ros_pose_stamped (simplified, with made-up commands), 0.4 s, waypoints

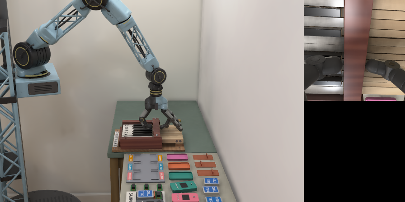R 611 -295 68, 1 0 -100, 96 -30 1, 34, tips 0 -30 158, 30 119 162, 0 28 160, -30 119 162. Camera 5 -2009 833, 30 90 -32, 95 -32 0
pose: {position: {x: 0.6108, y: -0.2949, z: 0.0677}, orientation: {x: 0.805, y: 0.594, z: 0.003, w: 0.006}}
gripper: {position: 0.0345}
thumb: {thumb_x: 0.0000, thumb_y: -0.0302, thumb_z: 0.1577}
index: {index_x: 0.0303, index_y: 0.1186, index_z: 0.1621}
middle: {middle_x: 0.0000, middle_y: 0.0276, middle_z: 0.1602}
ring: {ring_x: -0.0303, ring_y: 0.1193, ring_z: 0.1617}

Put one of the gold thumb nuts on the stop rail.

pose: {position: {x: 0.6141, y: -0.2924, z: 0.0841}, orientation: {x: 0.805, y: 0.594, z: 0.003, w: 0.006}}
gripper: {position: 0.0312}
thumb: {thumb_x: 0.0000, thumb_y: -0.0292, thumb_z: 0.1578}
index: {index_x: 0.0303, index_y: 0.1244, index_z: 0.1569}
middle: {middle_x: 0.0000, middle_y: 0.0265, middle_z: 0.1604}
ring: {ring_x: -0.0303, ring_y: 0.1246, ring_z: 0.1574}
